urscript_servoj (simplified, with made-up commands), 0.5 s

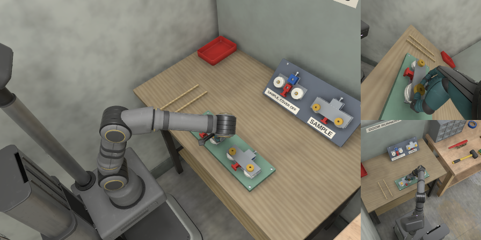R joints 23 15 -11 94 39 81 -110, 435 -112 42, 0 -1 -100, 39 92 -1, 11, tips 14 23 91, 15 55 92, 6 37 62. Torso joints 387. Base. Camera 102 -608 891, 25 59 -77, 80 -57 -17
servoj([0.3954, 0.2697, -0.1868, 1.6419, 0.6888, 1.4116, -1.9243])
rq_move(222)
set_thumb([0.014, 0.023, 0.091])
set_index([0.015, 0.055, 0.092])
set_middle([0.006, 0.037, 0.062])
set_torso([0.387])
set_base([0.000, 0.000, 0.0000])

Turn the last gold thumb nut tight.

servoj([0.3158, -0.1171, -0.1394, 2.1002, 0.5017, 0.6523, -0.8589])
rq_move(255)
set_thumb([0.016, 0.044, 0.080])
set_index([0.018, 0.035, 0.079])
set_middle([0.006, 0.037, 0.057])
